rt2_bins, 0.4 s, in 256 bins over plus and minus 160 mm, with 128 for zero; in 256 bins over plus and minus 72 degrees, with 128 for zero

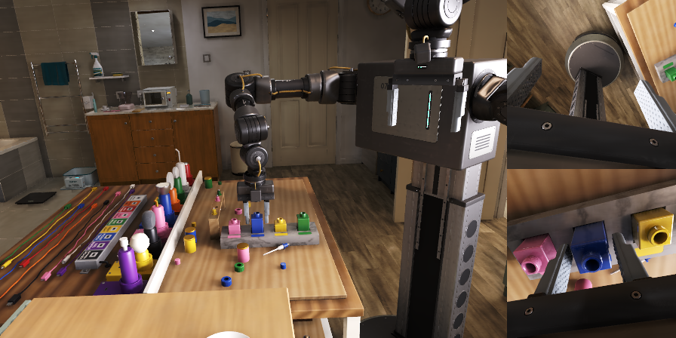R 486 -241 83, 0 0 -100, -84 54 0, 48. L 380 220 433, 0 0 -100, 23 -97 0, 110. Base. Camera 1038 647 580, -50 -81 -30, -84 54 -5

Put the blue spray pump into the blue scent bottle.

0 128 132 164 127 128 119 222 128 128 128 128 128 128 0 128 128 128
